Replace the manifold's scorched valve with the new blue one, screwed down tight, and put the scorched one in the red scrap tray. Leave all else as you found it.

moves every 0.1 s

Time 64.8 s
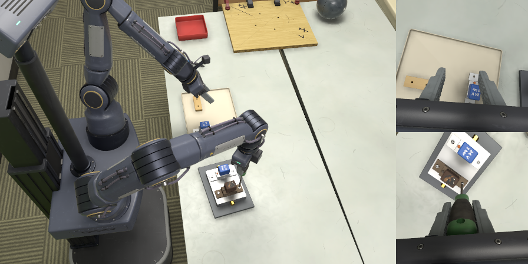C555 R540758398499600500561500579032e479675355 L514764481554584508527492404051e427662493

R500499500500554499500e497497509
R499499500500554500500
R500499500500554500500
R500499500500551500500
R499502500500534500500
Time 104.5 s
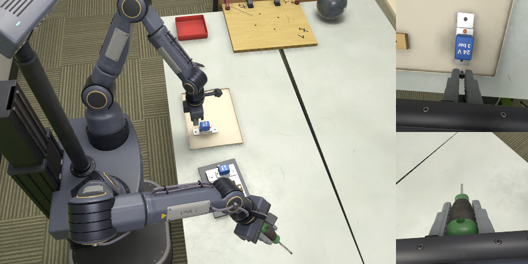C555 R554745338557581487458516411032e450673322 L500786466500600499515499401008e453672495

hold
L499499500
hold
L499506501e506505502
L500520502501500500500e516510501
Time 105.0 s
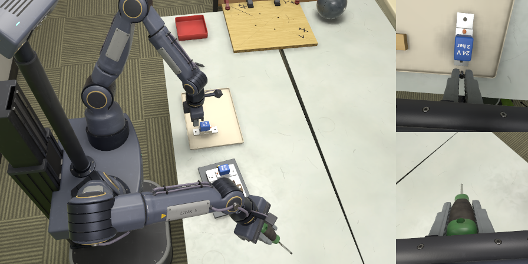C555 R554745338557581487458516411032e450673322 L500788465500600499515499401008e454672495

L500527502
L499526501
L499517500
L499507500
hold
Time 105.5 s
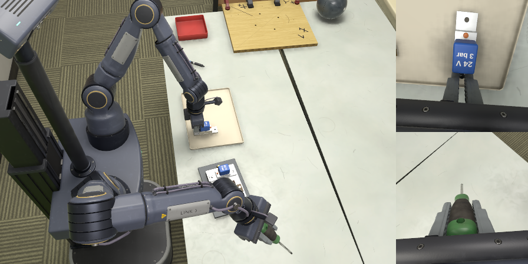C555 R554745338557581487458516411032e449673322 L500797466500600500515500401008e461677494

L499499501
hold
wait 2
L499502500
L499504500
L499506500
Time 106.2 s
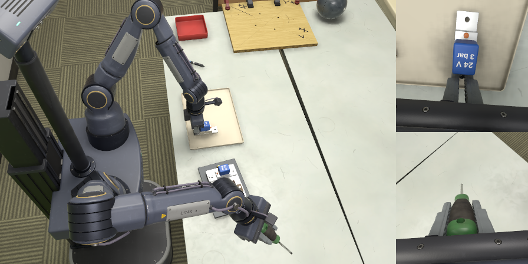C555 R554745338557581487458516411032e449673322 L500798466500600500515500401008e462677494

L500505500
L500504500
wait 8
L499500500500500500516
hold
hold
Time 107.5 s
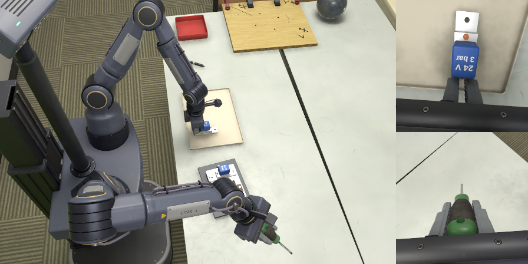C555 R554745338557581487458516411032e449673322 L500800466500600500515500401008e463678494

hold
hold
L499499501
hold
hold
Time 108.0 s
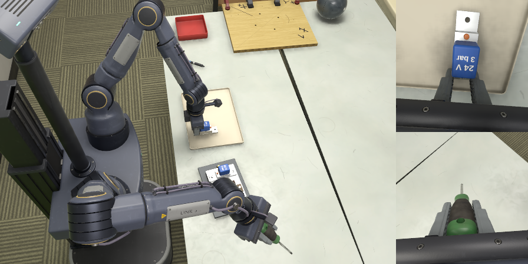C555 R554745338557581487458516411032e449673322 L500800466500600500515500401024e463678494

L499482500500499500500
L499464500
L500450499500499500500
L503447495500498500500
L511454480500497500500
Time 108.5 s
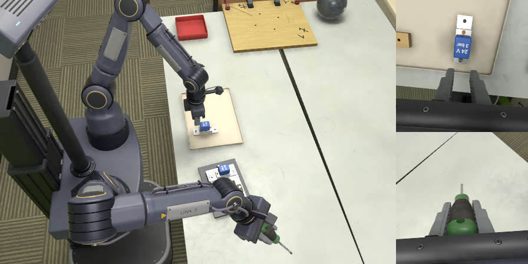C555 R554745338557581487458516411032e449673322 L501779464500600500518500402024e451671495

L520468465500497500500
L527484454
L529494450499498500500
L529499448499497500500
L529500448500497500500
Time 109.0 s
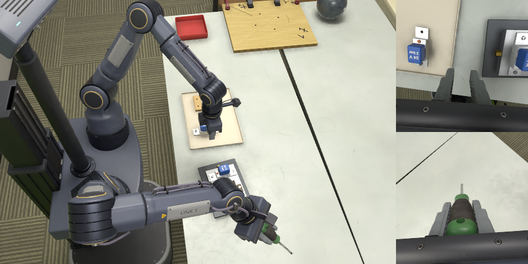C555 R554745338557581487458516411032e450673322 L516773439500600500523500403024e462673484

L529500449500498500500e533519468
L529500450500498499500e530521467
L530499450499498499500
L530499449499498499500
L529501450500498499500
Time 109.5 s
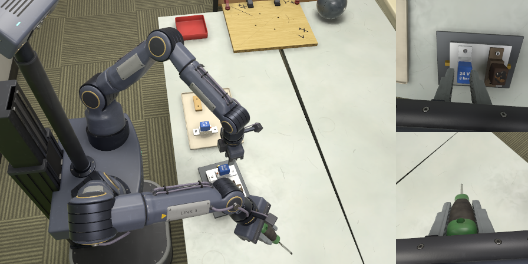C555 R554745338557581487458516411032e449673322 L532773413500600500526500404024e477685465

L527505452500498499500
L521513463499498499500
L513519478499498499500
L506514491
L502504498
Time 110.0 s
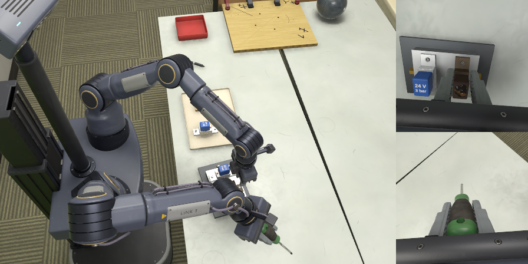C555 R554746338557581487458516411032e449673322 L540780398500600500529500404024e484697449

hold
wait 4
L498499501
hold
hold
hold
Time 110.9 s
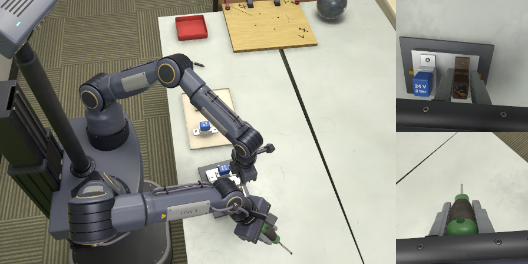C555 R554745338557581487458516411032e449673322 L540779399500600500529499404024e484697450

L499510501
L498520501501500501500
L498525501
L499522500
L499518501
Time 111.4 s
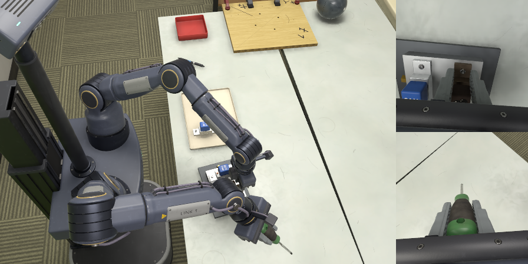C555 R554746338557581487458516411032e449673322 L540790399499600501529501404024e486701448

L499513501
L499506501
hold
hold
L499499500499500499483
hold
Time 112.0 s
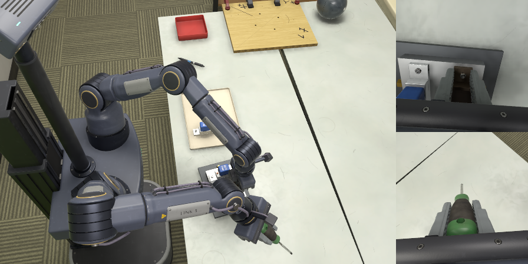C555 R554745338557581487458516411032e449673322 L540792399500600500529500404024e487702448

L499499501500500500500
hold
hold
hold
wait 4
L499498501
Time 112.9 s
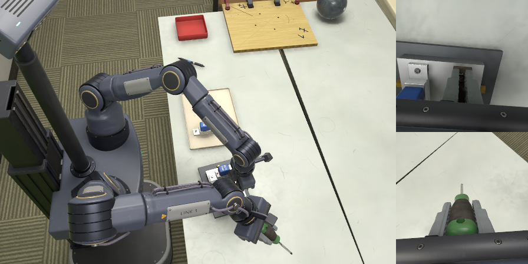C555 R554745338557581487458516411032e449673322 L540792398500600500529500404008e487703448

L499496501
L499495501
L499494501
L499495500
L499495500
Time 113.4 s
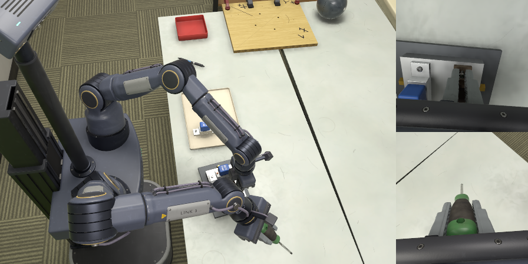C555 R554745338557581487458516411032e449673322 L540790399500600500529500404008e487702448

L499496501
L499497501
hold
hold
L499481501
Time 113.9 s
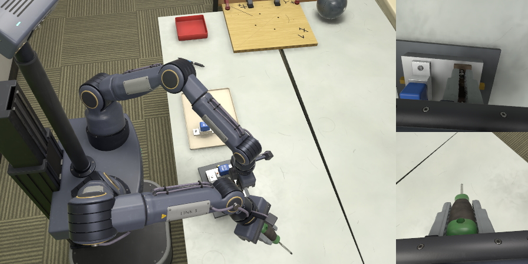C555 R554746338557581487458516411032e449673322 L540789399499600500529500404008e486701448

L498463503500501500500e494487507
L494455516500502499500
L490462533500503500500
L486476548
L484491556500502500500
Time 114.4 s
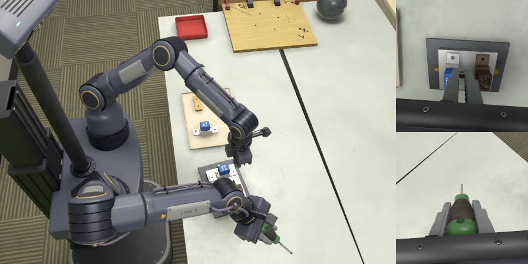C555 R554745338557581487458516411032e449673322 L535772413500600500526500403008e480689460

L482498561500503500500
L481499560
L482499560500502501500
L482499561500502501500e479488541
L482500560500503500500
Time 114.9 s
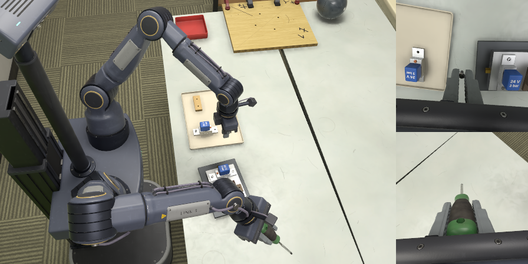C555 R554745338557581487458516411032e449673322 L527772444500600499521500402008e469679482

L482502559500503500500
L483510557500503500500
L485521550500503500500
L490531532
L495532515501502500500
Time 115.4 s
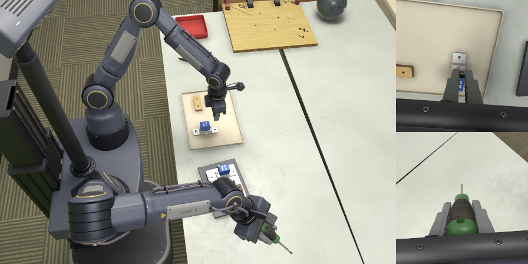C555 R554745338557581487458516411032e449673322 L520782468500600499517499401008e461677496

L497521505
L498508502
hold
hold
L500513500
